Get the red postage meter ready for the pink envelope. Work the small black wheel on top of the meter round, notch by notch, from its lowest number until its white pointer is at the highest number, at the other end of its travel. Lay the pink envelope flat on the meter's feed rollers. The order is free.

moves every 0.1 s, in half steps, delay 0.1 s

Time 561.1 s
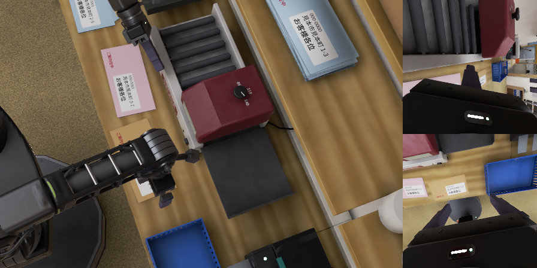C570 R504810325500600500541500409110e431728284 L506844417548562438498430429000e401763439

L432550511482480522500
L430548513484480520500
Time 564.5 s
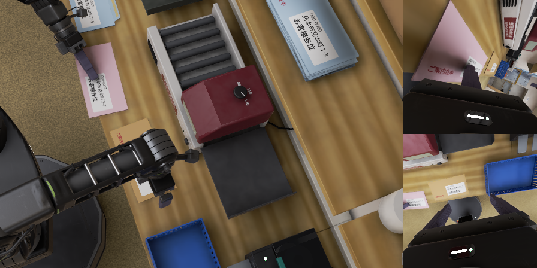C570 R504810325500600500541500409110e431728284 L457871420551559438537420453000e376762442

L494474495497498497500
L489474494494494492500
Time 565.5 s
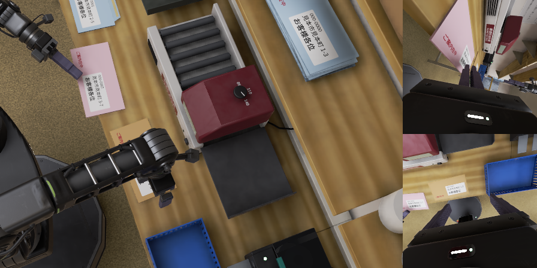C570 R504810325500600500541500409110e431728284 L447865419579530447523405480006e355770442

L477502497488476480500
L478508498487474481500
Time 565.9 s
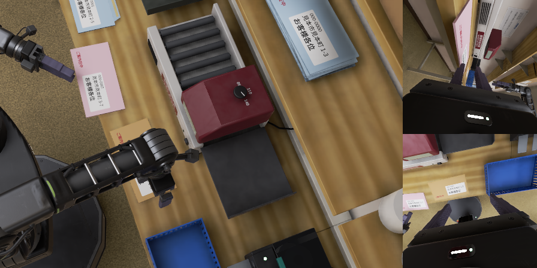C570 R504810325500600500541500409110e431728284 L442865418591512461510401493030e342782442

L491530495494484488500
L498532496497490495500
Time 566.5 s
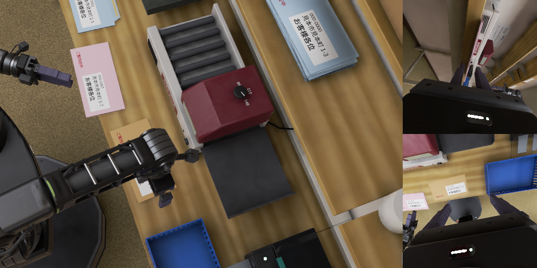C570 R504810325500600500541500409110e431728284 L440873418597500474500400500030e334798440

hold
hold
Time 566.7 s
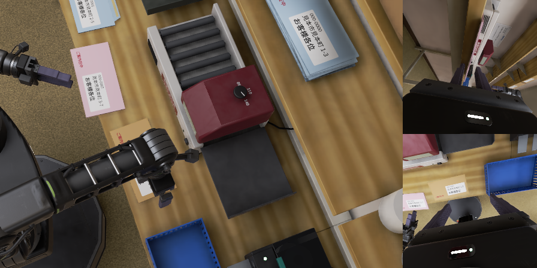C570 R504810325500600500541500409110e431728284 L440873418597500474500400500030e334799440

hold
L511498499500500500494
L523498500
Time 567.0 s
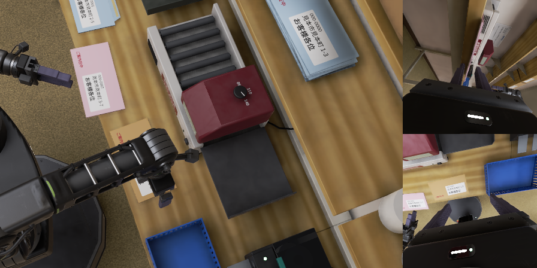C570 R504810325500600500541500409110e431728284 L440873418597500474500400500030e334799440

L528500500
L528500500
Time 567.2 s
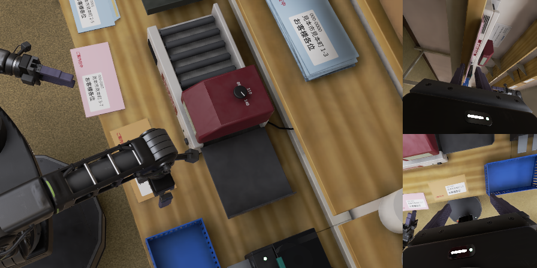C570 R504810325500600500541500409110e431728284 L442873418597500474500400500030e335799441

L527498499
L523498498
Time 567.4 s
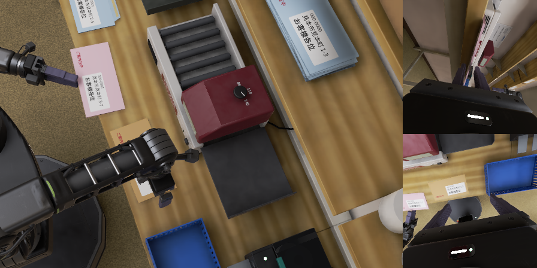C570 R504810325500600500541500409110e431728284 L445873418597500474500400500024e336801442

L513498497
hold
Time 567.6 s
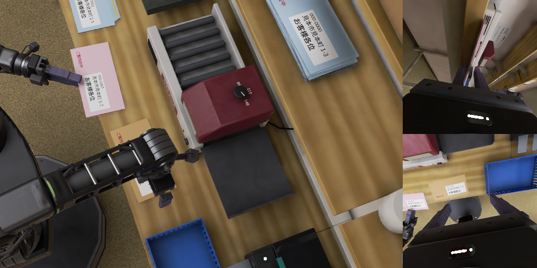C570 R504810325500600500541500409110e431728284 L448873418597500474500400500024e337802442

hold
L500498500500502500476
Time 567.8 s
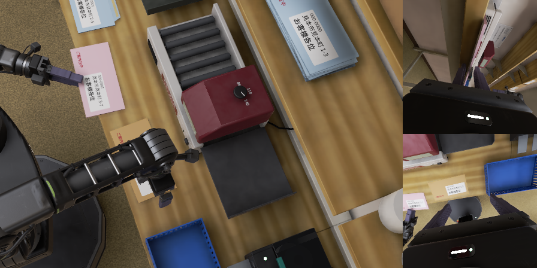C570 R504810325500600500541500409110e431728284 L449873418597500474500400500024e337802443

hold
hold
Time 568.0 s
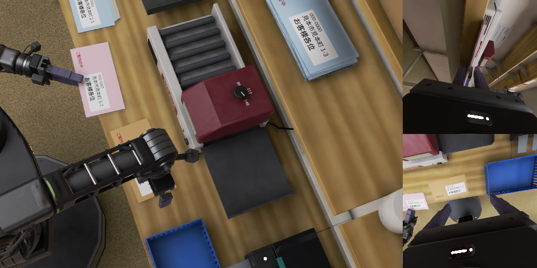C570 R504810325500600500541500409110e431728284 L449873418596500473500400500024e337802443

hold
hold
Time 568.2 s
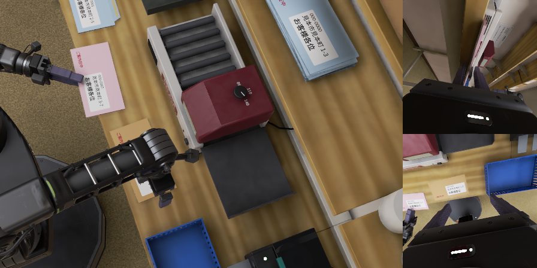C570 R504810325500600500541500409110e431728284 L449873418596500473500400500020e338802443

hold
hold
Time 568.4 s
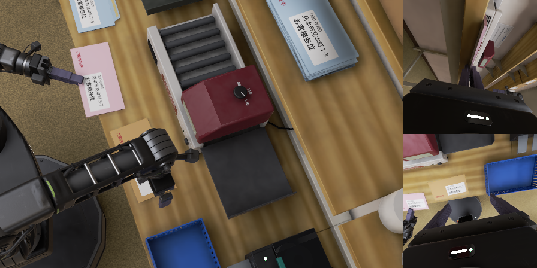C570 R504810325500600500541500409110e431728284 L449873418596500473500400500004e338802443

hold
L498496499
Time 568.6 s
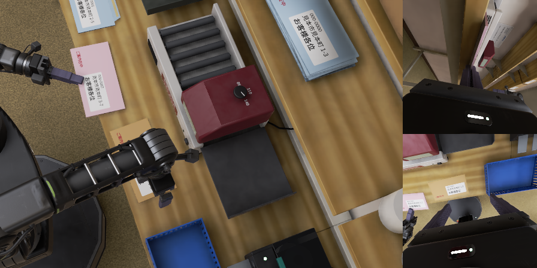C570 R504810325500600500541500409110e431728284 L449873418596500473500400500003e338802443

L497484495
L499468494
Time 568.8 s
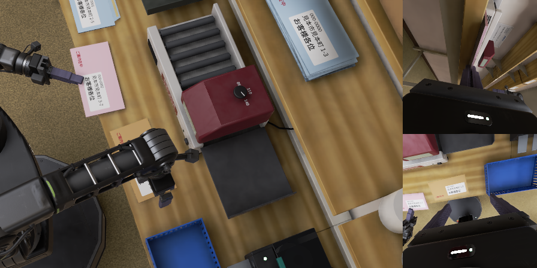C570 R504810325500600500541500409110e431728284 L449872418596500473500400500003e337802443

L520450501500498500500
L545438508501496498500
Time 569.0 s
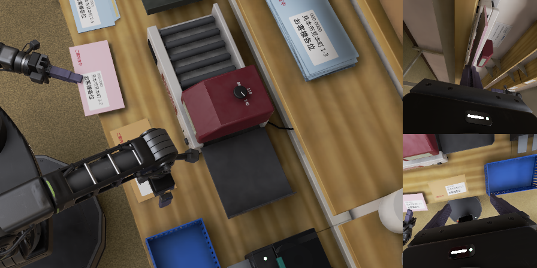C570 R504810325500600500541500409110e431728284 L449868418596500473500400500003e337798442

L565432512501496498500
L575432515501496498500
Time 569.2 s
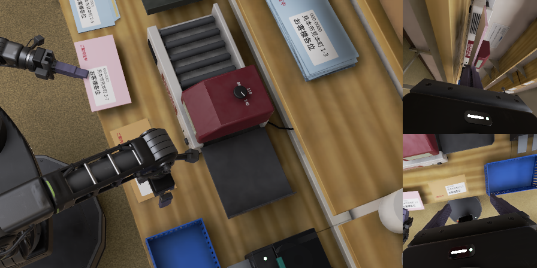C570 R504810325500600500541500409110e431728284 L455861419597500475500400500003e338794442

L580434513
L577440513500496500500
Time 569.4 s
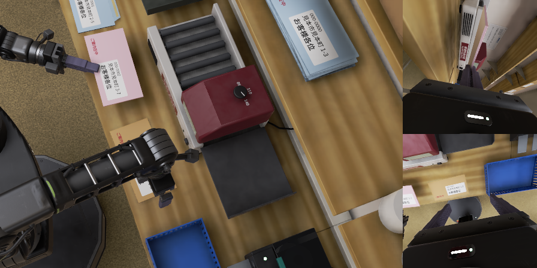C570 R504810325500600500541500409110e431728284 L464853421597500476500400499003e341792444

L561456511
L543472507
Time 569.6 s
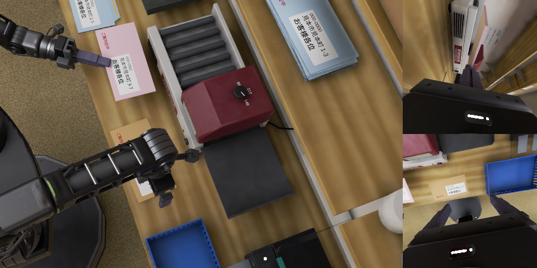C570 R504810325500600500541500409110e431728284 L473847422597500476500400500003e344790445

L526484506498498499500
L515490504
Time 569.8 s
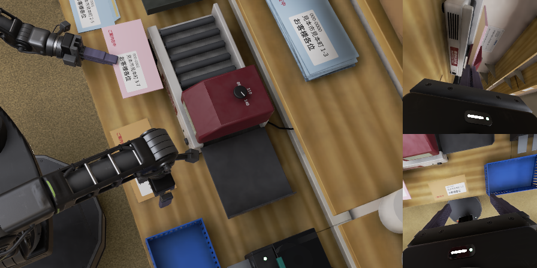C570 R504810325500600500541500409110e431728284 L477845423597500477500400500003e346790446

L506496502
L501498498
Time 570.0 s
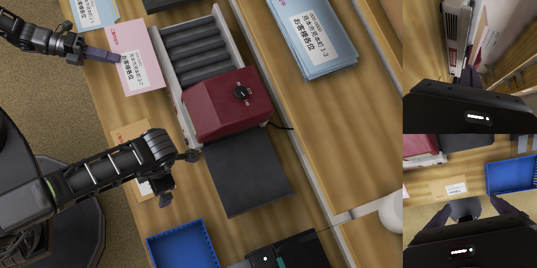C570 R504810325500600500541500409110e431728284 L478844424597500477500400500003e347790447

hold
hold
L519494502502500501500
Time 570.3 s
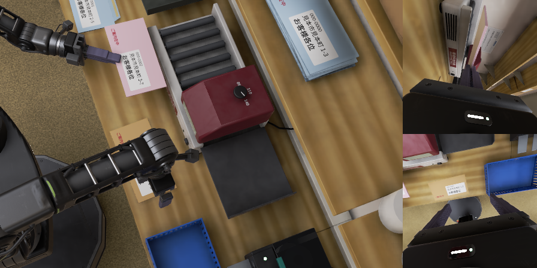C570 R504810325500600500541500409110e431728284 L478844424597500477500400500003e347791447

L545488505500498503500
L569490510499498504500
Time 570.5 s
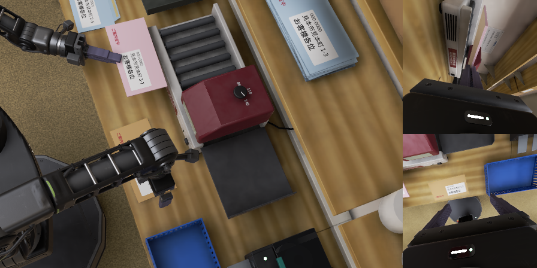C570 R504810325500600500541500409110e431728284 L480844424597500477500400500003e348791447

L585492513498498506500
L594494517498496509500
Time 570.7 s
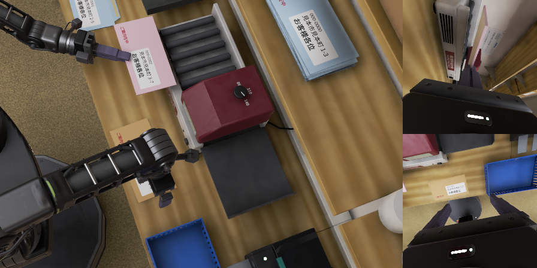C570 R504810325500600500541500409110e431728284 L488843425598501478502400501003e353793449

L597496520498494512500
L596494521497494513500
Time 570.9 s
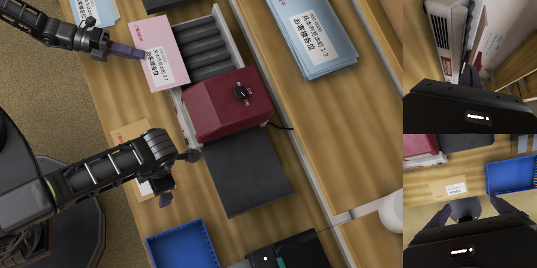C570 R504810325500600500541500409110e431728284 L498842427598504479505400502003e360796452

L593494519496494515500e572508510
L577502513496496512500
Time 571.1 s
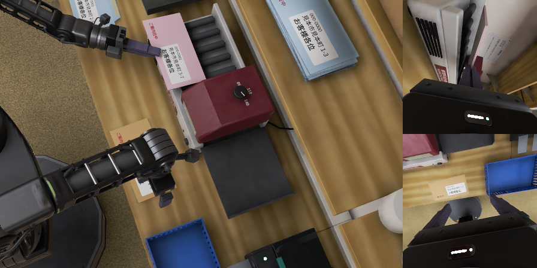C570 R504810325500600500541500409110e431728284 L509842430598509480509400503003e368797454

L555512509497498507500
L532518505
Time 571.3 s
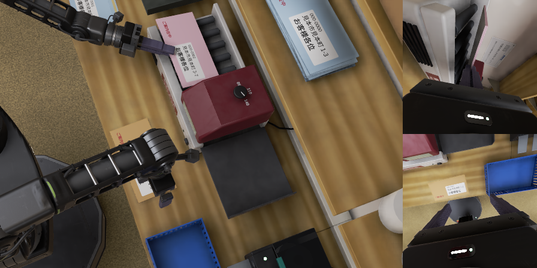C570 R504810325500600500541500409110e431728284 L519842431597513481514401505003e376799454

L514518501500498500510
L504512501500498500509
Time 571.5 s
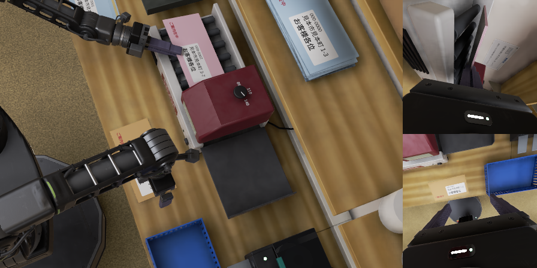C570 R504810325500600500541500409110e431728284 L523844432597514482516401506003e380800454

hold
L498500499
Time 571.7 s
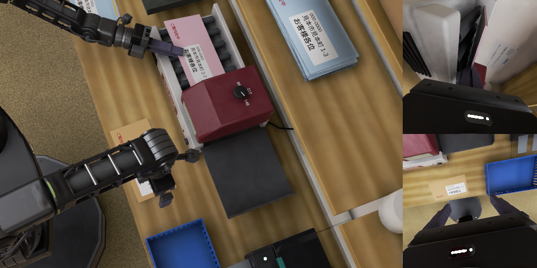C570 R504810325500600500541500409110e431728284 L523846432597514482515401506003e381801454

hold
hold
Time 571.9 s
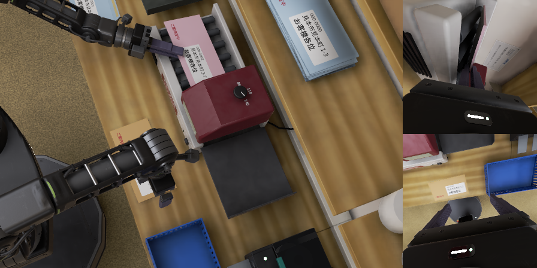C570 R504810325500600500541500409110e431728284 L523846432597514482516401506011e381801454

hold
hold
L500494497497502510506
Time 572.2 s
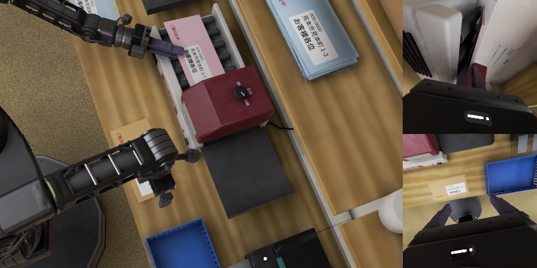C570 R504810325500600500541500409110e431728284 L523846432597514482516401506012e381801454

L501492498494502521511
L501492498490500528500
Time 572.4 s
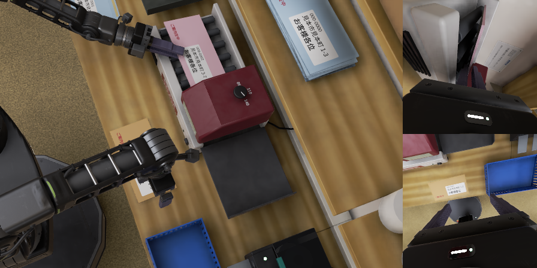C570 R504810325500600500541500409110e431728284 L524846432596519481521403508013e381800454

L501492498488500531508
L500494497489500532500
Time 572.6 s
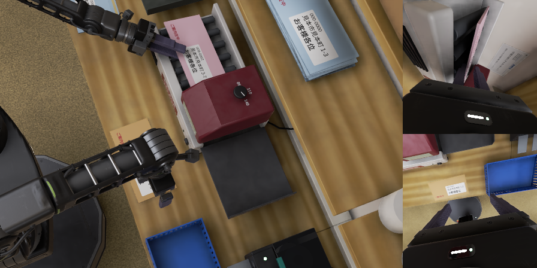C570 R504810325500600500541500409110e431728284 L524845432594529480532406512026e382795454

L496496499490500531500
L488496493490500525500
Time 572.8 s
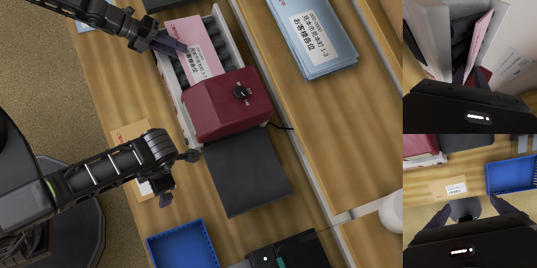C570 R504810325500600500541500409110e431728284 L524845432589540479543411516026e382795454

L479498491492500519500
L472500487496500512500
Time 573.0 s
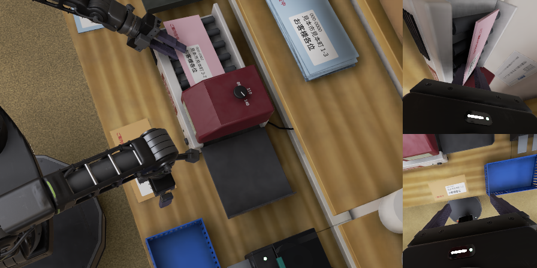C570 R504810325500600500541500409110e431728284 L522845431585547477551416519026e382795454

L466498485498500506504
L460482486
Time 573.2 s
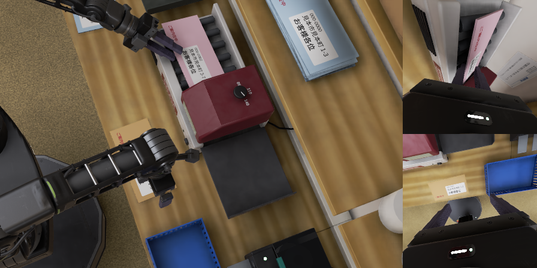C570 R504810325500600500541500409110e431728284 L519845430584550477554419521026e381793454

L455462482499500502524e461460491
L451444478e453454488
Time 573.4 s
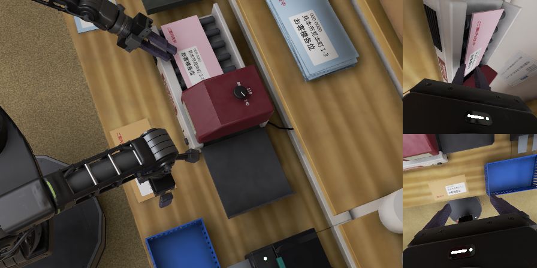C570 R504810325500600500541500409110e431728284 L514842429583550477555419521029e377789453

L448432476500502500540e446460484
L448428478500502500533
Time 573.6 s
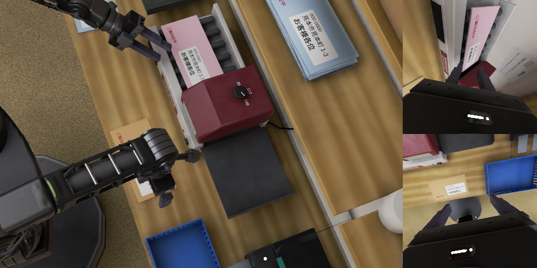C570 R504810325500600500541500409110e431728284 L509835426583550476555419521047e372784452

L454430481500502500540
L466442485500500500539
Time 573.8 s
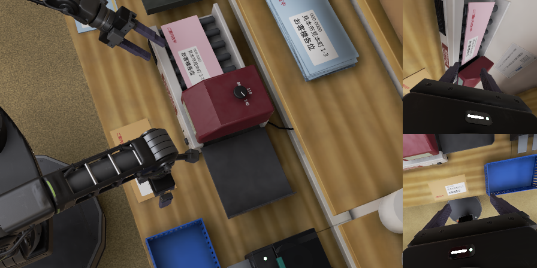C570 R504810325500600500541500409110e431728284 L503828424583551476555419521065e365779449

L476458488500500500540
L486474491
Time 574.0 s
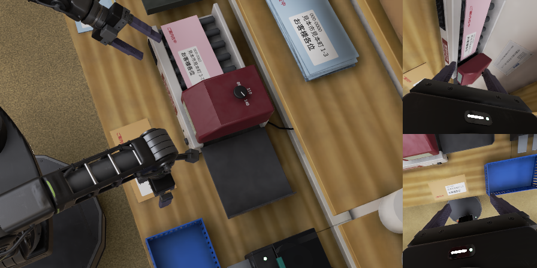C570 R504810325500600500541500409110e431728284 L500822423583551477555419521083e361777447

L492484494
L495492496
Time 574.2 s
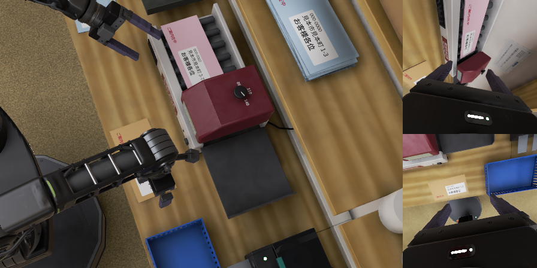C570 R504810325500600500541500409110e431728284 L498820422583551476555419521101e359776447

hold
hold
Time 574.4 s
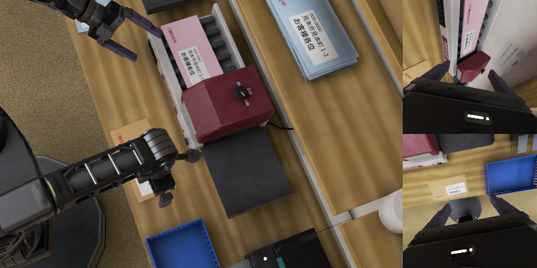C570 R504810325500600500541500409110e431728284 L498819422583551476555419521109e358776447

hold
hold
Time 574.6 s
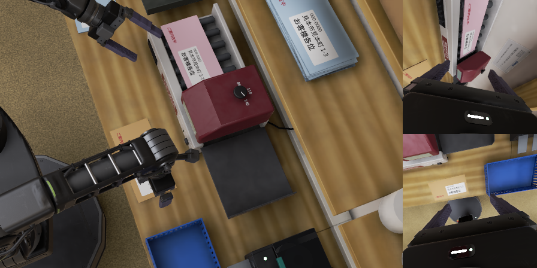C570 R504810325500600500541500409110e431728284 L498819422583551476555419521109e358776447

hold
hold
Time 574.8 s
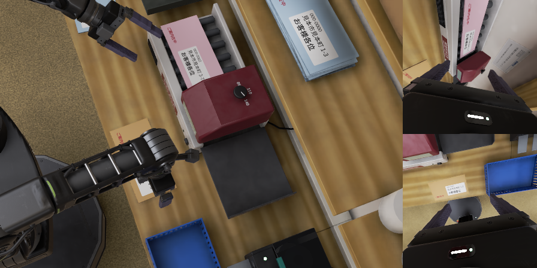C570 R504810325500600500541500409110e431728284 L498819422583551476555419521109e358777447

hold
hold
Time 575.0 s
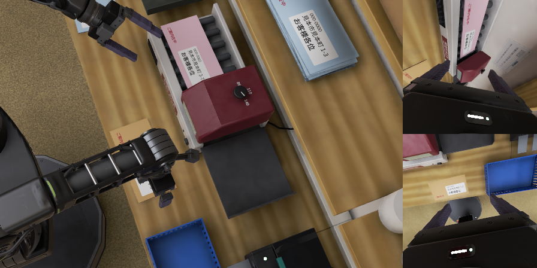C570 R504810325500600500541500409110e431728284 L498819422583551476555419521109e358777447

hold
hold
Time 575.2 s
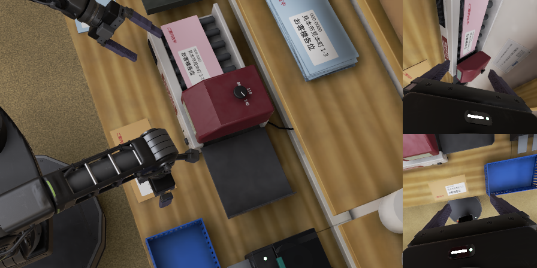C570 R504810325500600500541500409110e431728284 L498819422583551476555419521109e358777447

done
